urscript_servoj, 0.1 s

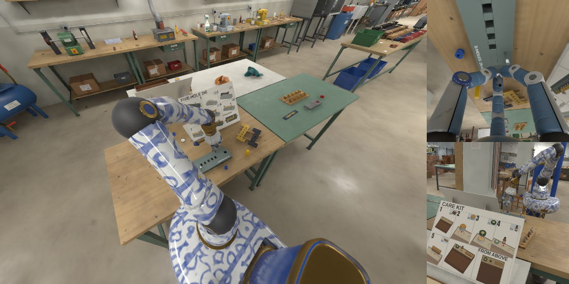R joints -16 40 -69 125 48 39 -34, 332 -288 119, -2 -21 -98, 65 -74 15, 7, tips 0 -10 146, 11 6 146, -10 6 146. Torso joints 590. Base. Camera -7 94 761, 44 -48 -76, -74 -68 0
servoj([-0.2739, 0.6976, -1.2114, 2.1894, 0.8341, 0.6818, -0.5951])
rq_move(242)
set_thumb([0.000, -0.010, 0.146])
set_index([0.011, 0.006, 0.146])
set_middle([-0.010, 0.006, 0.146])
set_torso([0.590])
set_base([0.000, 0.000, 0.0000])

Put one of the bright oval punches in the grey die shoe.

servoj([-0.2603, 0.7063, -1.1975, 2.1859, 0.8391, 0.6829, -0.5945])
rq_move(255)
set_thumb([0.000, -0.002, 0.142])
set_index([0.000, 0.000, 0.140])
set_middle([0.000, 0.001, 0.141])
set_base([0.000, 0.000, -0.0001])
